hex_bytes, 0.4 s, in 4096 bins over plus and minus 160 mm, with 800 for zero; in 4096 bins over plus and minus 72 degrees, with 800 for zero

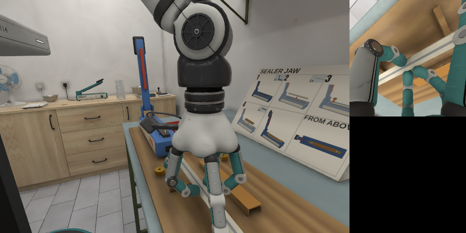R 42 206 256, 0 100 0, 94 0 34, 16, tips 0 -16 132, 104 -34 137, 9 13 131, -9 13 132, -103 -33 138. Camera 266, -1 25 97, 100 4 0

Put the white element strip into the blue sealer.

80080279C800800800FF680081E7EE7F680780E80080080080D7F37F4810805810
